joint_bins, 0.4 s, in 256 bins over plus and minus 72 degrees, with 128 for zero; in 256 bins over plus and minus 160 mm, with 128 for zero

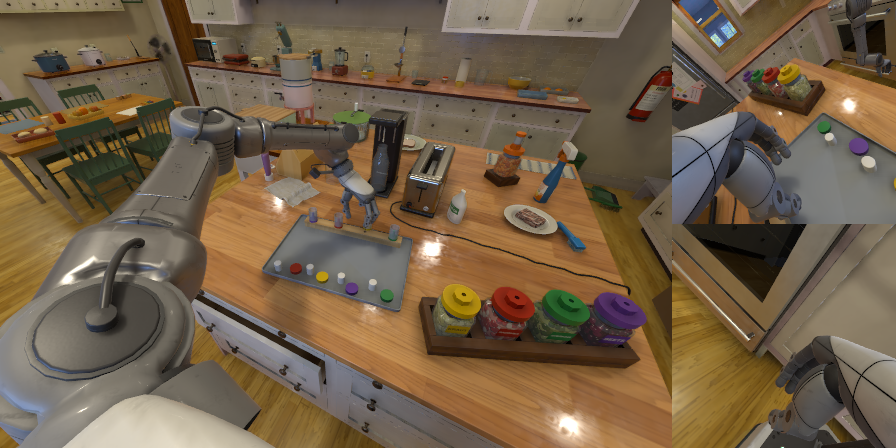R joints 0 16 -74 22 -129 43 3, -20 -318 472, 0 0 -100, -93 -37 0, 30, tips 15 28 134, 25 74 135, 6 74 135, -11 74 131. L joints 75 66 -82 74 134 -63 -76, 675 356 1093, 0 0 -100, -8 100 0, 47, tips 13 -19 134, 25 -83 135, 7 -82 135, -11 -43 71. Torso joints 893. Base. Head 35 40. Camera 124 50 1601, 63 44 -65, 57 -82 0

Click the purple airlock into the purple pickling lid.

128 128 128 127 128 128 127 73 128 128 128 128 128 128 128 128 128 128 128 128 124 136 121 121 126 154 159 116 128 128 128 128 128 128 128 128 128 128 128 128 128 128 128 128 128 128
